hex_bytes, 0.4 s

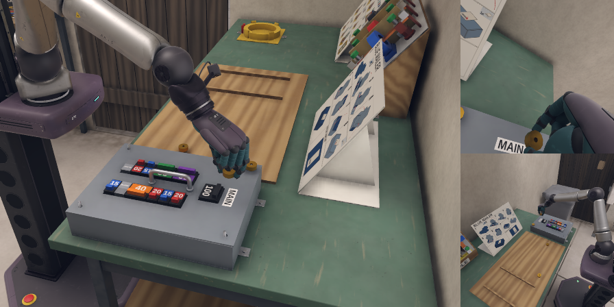R 3 525 708, 0 100 0, 87 0 -50, 11, tips 15 29 124, 15 64 126, 7 46 63, -10 43 55, -22 42 51. Base. Camera 672, 0 56 83, 100 -1 0

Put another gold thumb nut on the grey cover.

4A89EA8CD800802C05FFF800800800800800800800800800800800800800800800800800800
